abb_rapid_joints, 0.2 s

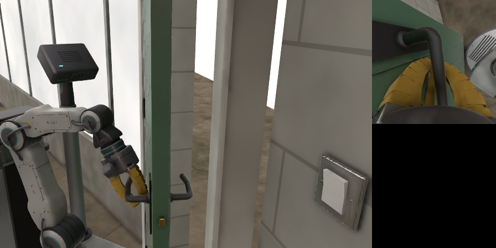R joints -8 -24 106 68 -120, 328 40 978, 50 7 -86, -67 -60 -44, 14. Torso joints 199. Camera 755 -567 1436, -42 85 -31, 89 45 3
MoveAbsJ [-8.3,-24.2,106.2,67.8,-119.8], vmax, fine, tool0;
g_MoveTo 14.2;
Set_torso [198.7];

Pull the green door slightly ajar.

MoveAbsJ [-7.9,-24.1,105.4,70.1,-119.2], vmax, fine, tool0;
g_MoveTo 29.2;
